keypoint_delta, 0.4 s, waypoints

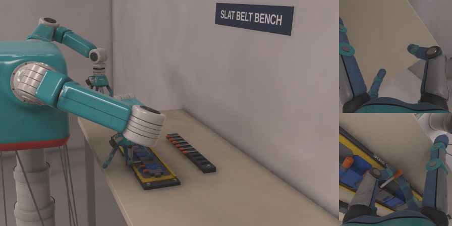R -127 558 1247, 6 100 2, -35 0 94, 7, tips 0 -9 123, 84 0 118, 0 11 123, -85 0 117. L -316 480 1776, 1 100 0, -93 1 -36, 62, tips 0 37 123, 97 0 108, 0 -38 123, -96 0 108. Base. Camera 586, 1 29 96, 100 -3 0

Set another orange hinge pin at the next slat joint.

R503499500498501508502501495t500509495i503500498m500486493r497500497 L501500501499500498499500498t500500500i500500500m500500500r500500500 B500500500
